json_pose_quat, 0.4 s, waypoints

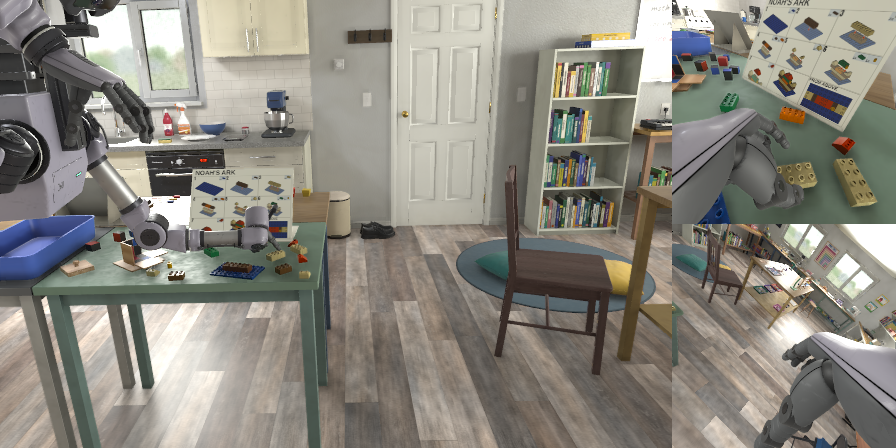R 278 -354 565, 0 0 -100, 100 0 0, 96, tips 15 -12 123, 26 105 124, 5 106 125, -16 106 122, -40 102 103. L 537 459 49, 52 35 -78, 66 -74 11, 34, tips 15 -13 125, 23 -80 125, 5 -44 74, -11 -40 66, -27 -37 59. Base. Camera 505 -1207 668, 15 94 -31, 98 -17 -3
{"right": {"position": [0.278, -0.354, 0.565], "rotation": [0.000, 0.707, 0.707, 0.000], "gripper": 0.096, "thumb": [0.015, -0.012, 0.123], "index": [0.026, 0.105, 0.124], "middle": [0.005, 0.106, 0.125], "ring": [-0.016, 0.106, 0.122], "little": [-0.040, 0.102, 0.103]}, "left": {"position": [0.537, 0.459, 0.049], "rotation": [0.070, -0.874, -0.354, -0.325], "gripper": 0.034, "thumb": [0.015, -0.013, 0.125], "index": [0.023, -0.080, 0.125], "middle": [0.005, -0.044, 0.074], "ring": [-0.011, -0.040, 0.066], "little": [-0.027, -0.037, 0.059]}, "base": [0.000, 0.000, 0.000]}

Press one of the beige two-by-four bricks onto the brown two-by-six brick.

{"left": {"position": [0.539, 0.461, 0.044], "rotation": [0.076, -0.869, -0.365, -0.324], "little": [-0.027, -0.038, 0.059]}}
